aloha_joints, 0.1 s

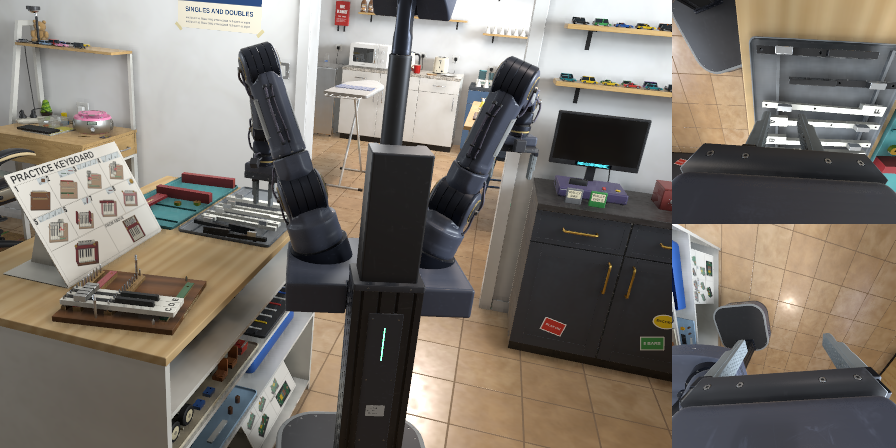R joints 32 -9 2 104 -18 75 -27, 282 -426 1109, 0 0 -100, 0 -100 0, 110. L joints 8 12 -7 119 -25 46 161, 353 317 957, 0 0 -100, 36 93 0, 38. Torso joints 537. Base. Camera -1363 230 1544, 93 -8 -35, -6 -100 8
[0.143, 0.211, -0.125, 2.078, -0.436, 0.810, 2.801, 0.35, 0.557, -0.154, 0.034, 1.814, -0.306, 1.314, -0.469, 1.00, 0.537, 0.000, 0.000, 0.000]

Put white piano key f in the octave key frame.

[0.143, 0.209, -0.124, 2.079, -0.436, 0.811, 2.801, 0.35, 0.557, -0.155, 0.034, 1.814, -0.306, 1.315, -0.470, 1.00, 0.536, 0.001, 0.000, 0.000]
